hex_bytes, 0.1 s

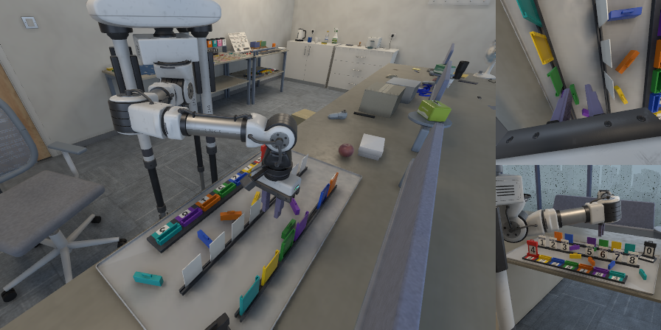R 72 430 425, 0 100 1, -79 -1 62, 26. Base. Camera 567, 1 56 83, 100 -2 0

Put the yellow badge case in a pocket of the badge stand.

8F4754839800800800C34800800800
